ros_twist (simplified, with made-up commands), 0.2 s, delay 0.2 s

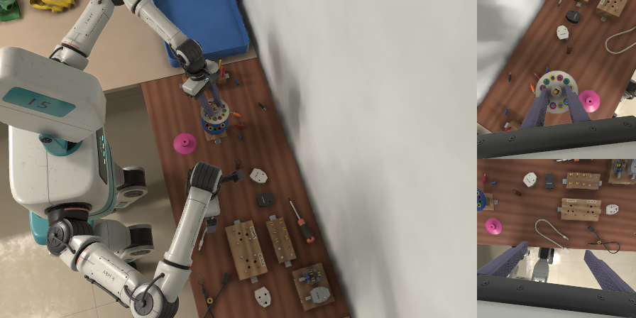R 410 -200 311, 0 0 -100, 0 -100 0, 128. L 496 173 181, 25 -27 -93, -73 -68 0, 38. Base. Camera 366 -513 1514, 12 34 -93, 98 -19 6

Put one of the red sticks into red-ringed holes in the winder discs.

right_twist: {linear: {x: 0.000, y: 0.000, z: 0.000}, angular: {x: 0.00, y: 0.00, z: 0.00}}
right_gripper: {position: 0.128}
left_twist: {linear: {x: -0.038, y: 0.119, z: 0.120}, angular: {x: 0.10, y: 0.12, z: 0.05}}
left_gripper: {position: 0.017}
cmd_vel: {linear: {x: 0.000, y: 0.000}, angular: {z: 0.00}}
